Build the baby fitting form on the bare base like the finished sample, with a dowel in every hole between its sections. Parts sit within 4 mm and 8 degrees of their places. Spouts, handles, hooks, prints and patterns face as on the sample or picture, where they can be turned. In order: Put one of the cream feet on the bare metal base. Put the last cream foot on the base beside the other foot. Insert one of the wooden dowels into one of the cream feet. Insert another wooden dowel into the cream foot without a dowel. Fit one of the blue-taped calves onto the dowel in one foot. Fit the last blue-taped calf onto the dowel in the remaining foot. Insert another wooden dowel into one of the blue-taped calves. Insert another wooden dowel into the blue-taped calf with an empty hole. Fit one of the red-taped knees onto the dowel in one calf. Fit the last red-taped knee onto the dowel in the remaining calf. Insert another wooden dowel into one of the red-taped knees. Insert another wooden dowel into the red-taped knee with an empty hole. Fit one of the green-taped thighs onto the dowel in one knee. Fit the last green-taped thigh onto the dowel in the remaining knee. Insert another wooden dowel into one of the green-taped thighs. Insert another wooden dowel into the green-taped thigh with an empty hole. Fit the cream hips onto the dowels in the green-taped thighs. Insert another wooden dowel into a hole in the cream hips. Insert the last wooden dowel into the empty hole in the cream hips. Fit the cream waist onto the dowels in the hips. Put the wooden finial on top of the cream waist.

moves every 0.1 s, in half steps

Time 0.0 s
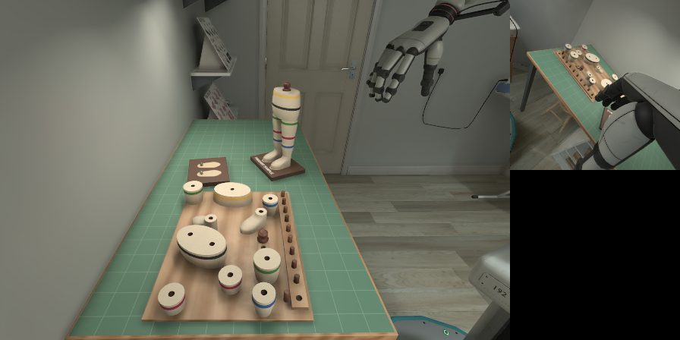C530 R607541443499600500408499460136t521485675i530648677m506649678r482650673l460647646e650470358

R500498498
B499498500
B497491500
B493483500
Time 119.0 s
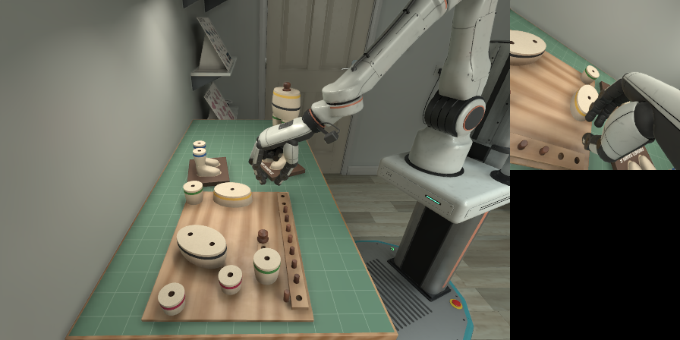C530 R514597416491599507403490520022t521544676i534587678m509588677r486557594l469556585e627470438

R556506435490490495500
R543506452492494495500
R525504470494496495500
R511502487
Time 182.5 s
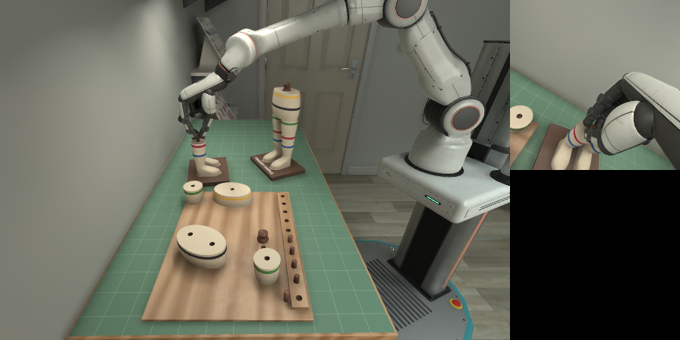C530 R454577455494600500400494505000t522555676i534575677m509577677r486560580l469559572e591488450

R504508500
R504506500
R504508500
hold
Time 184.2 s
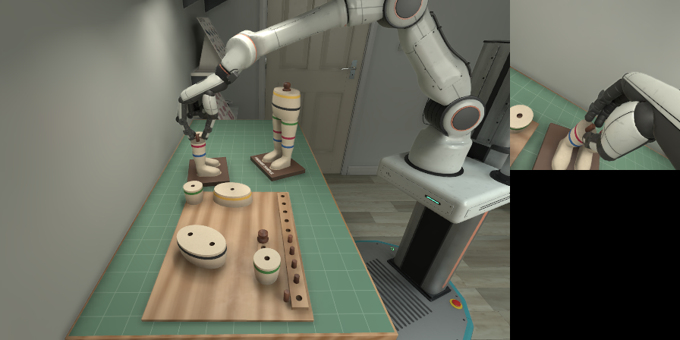C530 R454577455494600500400494505021t521545676i534588678m509588678r486557592l470556583e591488450

R504468498i499500500r500500502
R511462493
R518466482
R536484461
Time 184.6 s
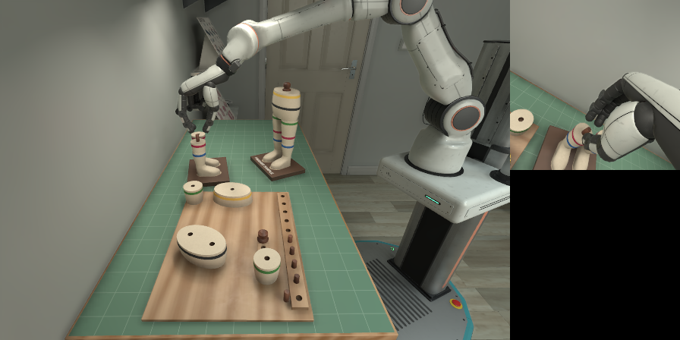C530 R456570453493600500400493505023t522544676i533588678m509588678r486557594l470556584e595485449

R551504442
R562516431
R569522426
R569528424
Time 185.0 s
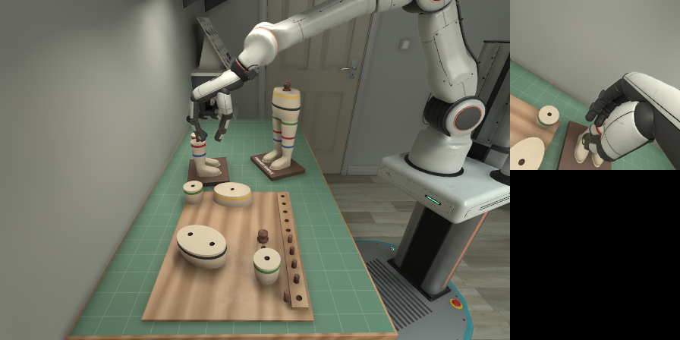C530 R469573439493600500400493505023t522544676i533588678m509589678r486557594l470556584e605479444

R567530424
R569530424
R569530424
R569530424498498498500
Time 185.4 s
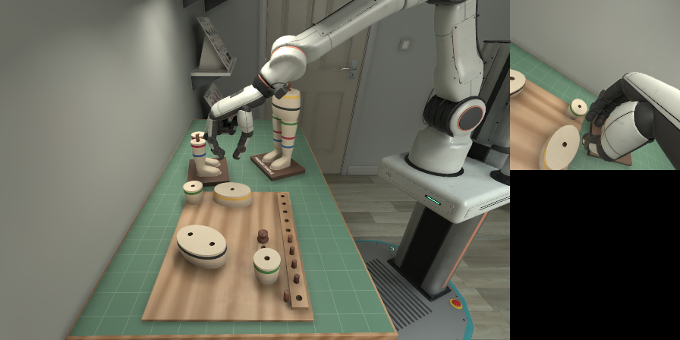C530 R483580422493600501400493505023t522544676i533588678m509589678r486557594l470556584e614474440

R567530426
R569532426
R569530424
R569530426
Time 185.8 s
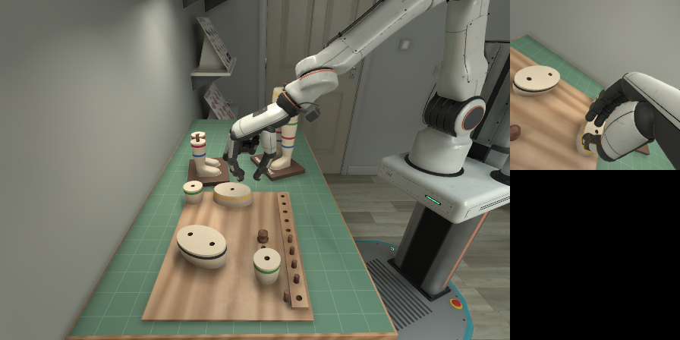C530 R498587405493600501400493504023t522544676i533588678m509589678r486557594l470556584e620472436

R569530426
R569532424
R567530426
R565526430
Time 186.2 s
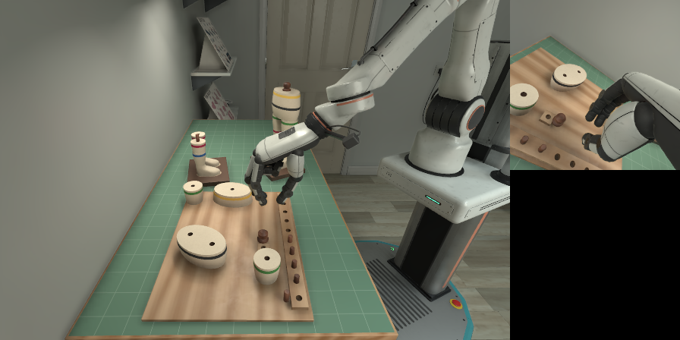C530 R512594388493600501400493505023t522544676i533588678m509589678r486557594l470556584e624472432

R558522439
R544516454
R529510470498498498500
R515504485
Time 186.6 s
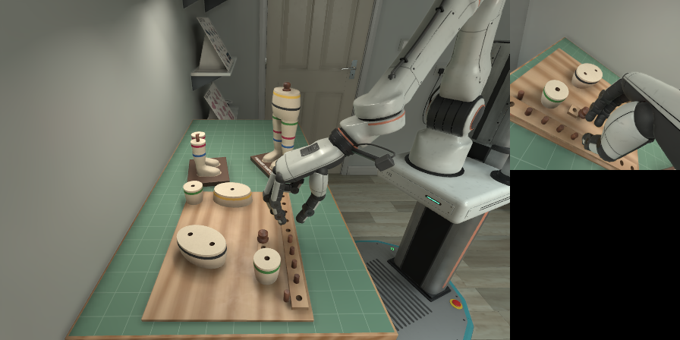C530 R522598377493600501400493504023t522544676i533588678m509589678r486557594l470556584e625472428

hold
R502500502
hold
R500500502t500502500i500498500m500497500
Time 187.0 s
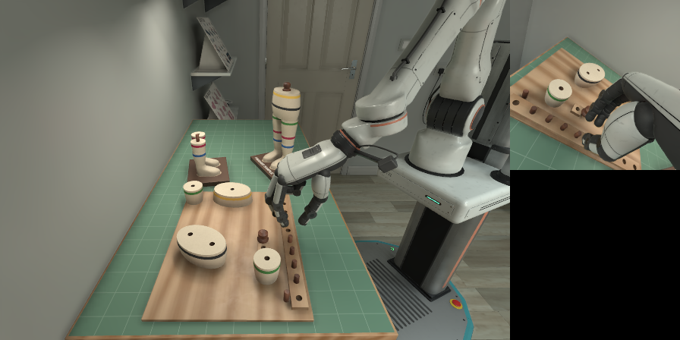C530 R523598376494600500400493504023t522544676i533588678m509589678r486557594l470556584e625472428

R500510500m499499500r500500499
R500524496t500506499i500496499m499497499r500500497l500500497
R500540496t500499500i500499500m500499500r500500501l500500501
R500548496t500502499i500498499m500498499r500501500l501500500
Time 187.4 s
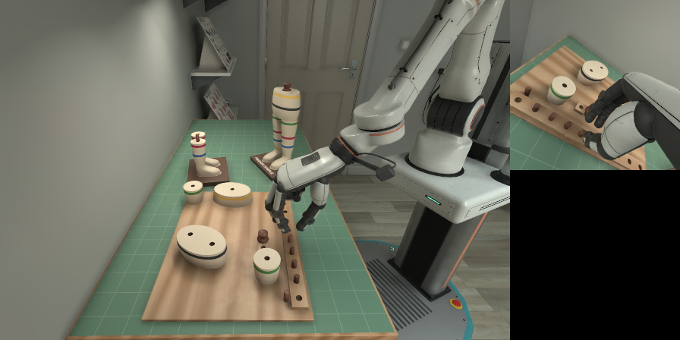C530 R522603375494600500400494504016t522548676i533585678m509586677r486557592l470556583e622473426

R502544498t500499501i500501501m500500501r500500502l500500502
R502530500t500502500i500499500m500499500r500500499l501500500
R500512502t500505499i500498499m500498499r500500497l500500497
Rt500499500i500501500m500501500r500500501l501500500
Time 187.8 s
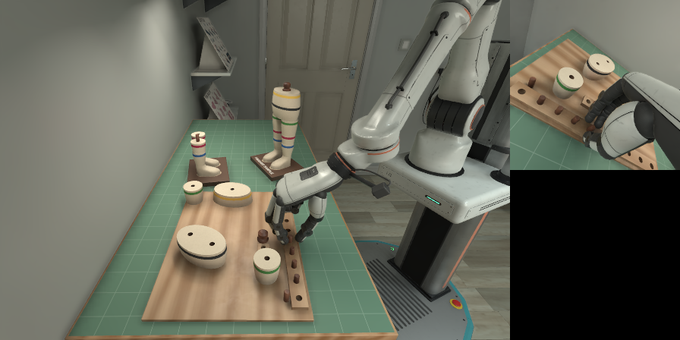C530 R522611375494600500400494504014t522549676i533584678m509585677r486557592l470556584e618476423

R502498502r500500501l500500501
Rm500502501r500500502
Rt500501501i500497500m500498501
R502498504t500504500i500494500m500495500
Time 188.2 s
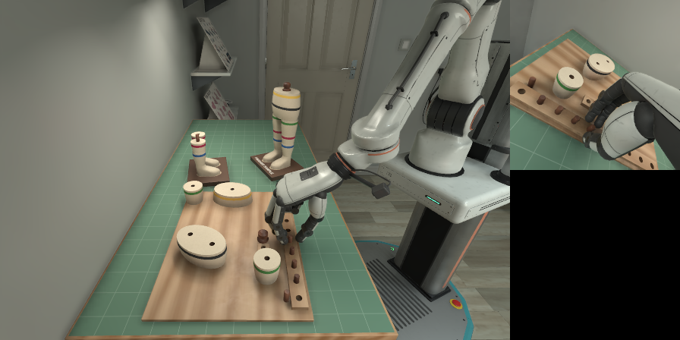C530 R522611375494600500400494504017t521547676i533585678m509586678r486557594l470555585e618476423

Rm500495500
Rt500505500i500494500m500494500
Ri500494500m500495500
Rt500504501i500494500m500495500
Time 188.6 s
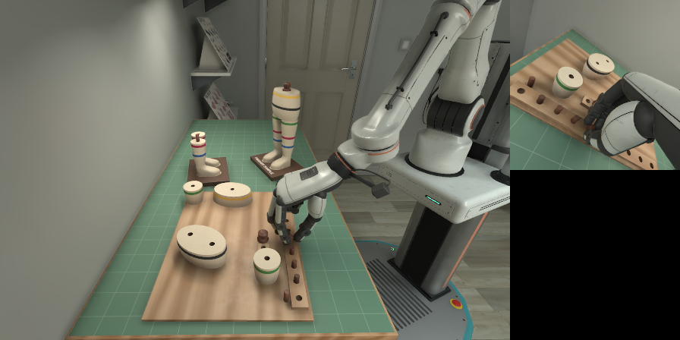C530 R522611375494600500400494504004t522553677i534578679m509579678r486557594l470556585e618476423

Rt500504500m500495500
Rt500503499i500498499m500499499
Rt500506497i499497498m500498498r500500497l500500497
Rt501510496i499496498m500497497r500500496l501500496
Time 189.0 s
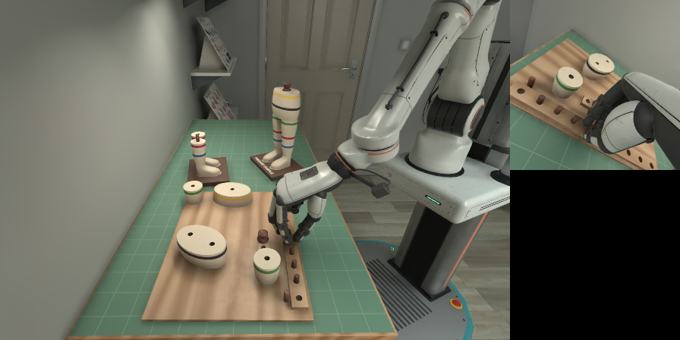C530 R522611375494600500400494504001t522554677i534575678m509577678r486557593l470556584e618476423

Rm500496498r500500496l501501496
Ri499495498m500495498r500500496l501501496
R500496502r500500496l501501496
R500482502r500501496
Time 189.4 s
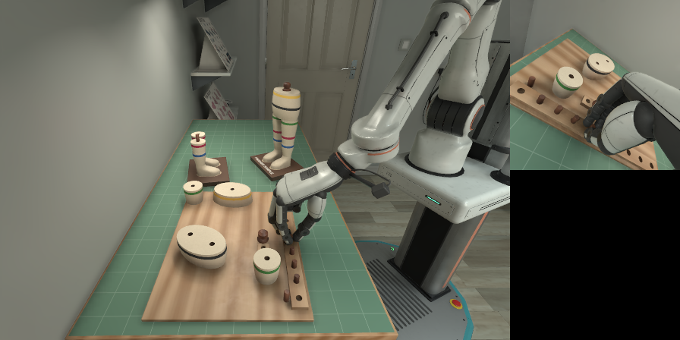C530 R522611375494600500400494504000t522555676i534574678m509577678r486557587l470557579e618476423

R498464504r500501496l500501497
R488450521
R472442540r499501496l500501497
R459440559
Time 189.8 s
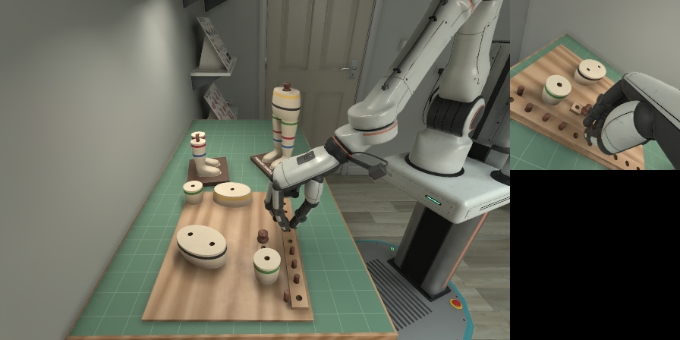C530 R519601379493600500400493504000t522555676i534574678m509576678r486558583l470558575e622473428

R449440572r499501497l500501497
R443444577
R443450579r500502498l500501499
R440452581
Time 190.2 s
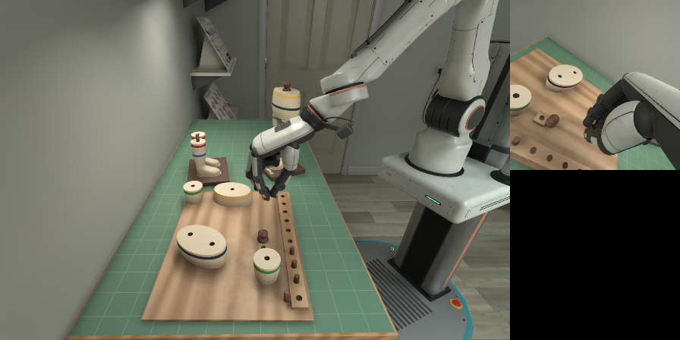C530 R507589395494600499400494504000t522555676i534574678m509576678r486559580l469559573e624471435

R442454583
R442458581502502502500
R440458583
R440462583
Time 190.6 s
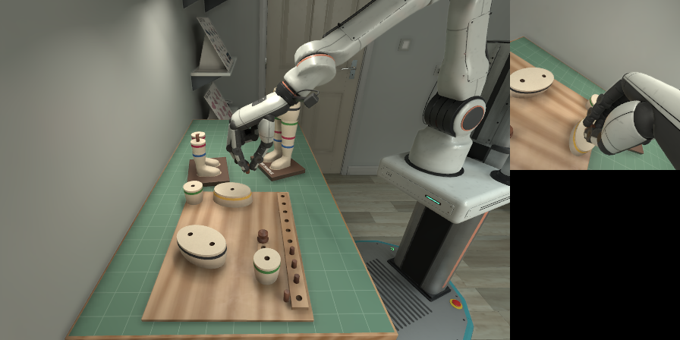C530 R494580413494600500400494505000t522555676i534574678m509576678r486560580l469559572e621471439

R440464585
R442466585
R442468585
R440468585
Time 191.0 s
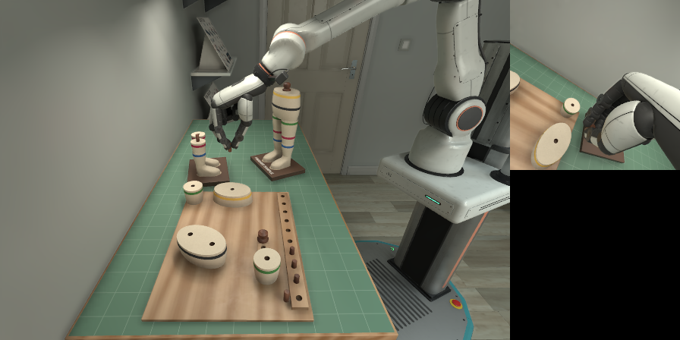C530 R481573431494600499400494504000t522555676i534574678m509576678r486560580l469559572e614474443

R438472585
R440478585502502500500
R440482587
R440486585
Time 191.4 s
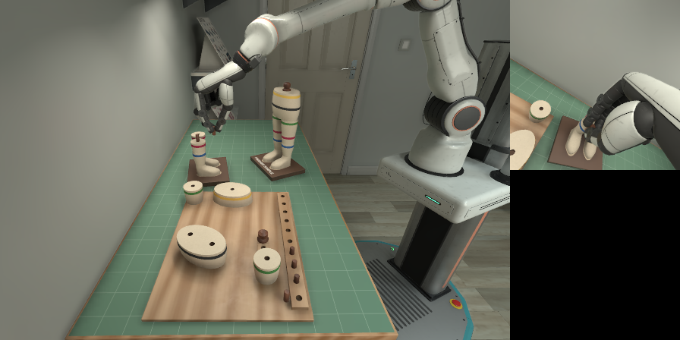C530 R467568450495600500400495505000t522555676i534574678m509576678r486560580l469559572e604479448

R440492585
R443504579
R449516572
R465522551
